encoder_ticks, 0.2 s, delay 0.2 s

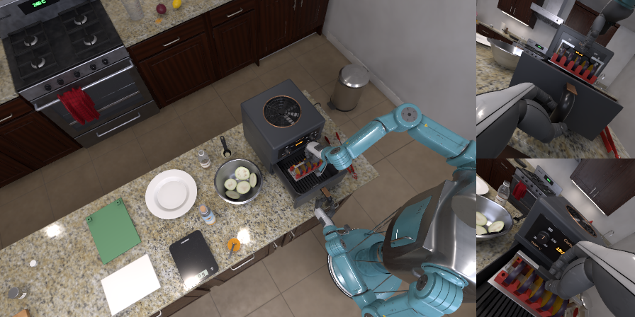R joints 106 10 -104 79 65 -87 103, 576 -65 241, 5 -1 -100, 85 -52 5, 8, tips 15 35 124, 21 57 125, 6 59 125. L joints 6 25 -32 107 59 -26 41, 421 16 80, 1 -94 -34, -100 -1 0, 11, tips 16 -32 123, 22 -56 124, 4 -61 125. Torso joints 419. Base. Camera 484 526 1418, 28 -33 -90, -85 -52 -8
3252,2157,862,2949,2791,1055,3216,8,15,35,124,21,57,125,6,59,125,2121,2337,1689,3262,2722,1753,2513,11,16,-32,123,22,-56,124,4,-61,125,419,0,0,2048

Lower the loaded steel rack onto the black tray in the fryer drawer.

3177,2144,823,2936,2730,1099,3260,0,18,61,113,19,42,118,5,49,120,2125,2346,1691,3262,2734,1756,2509,0,16,-55,115,21,-46,120,5,-54,121,419,0,0,2048
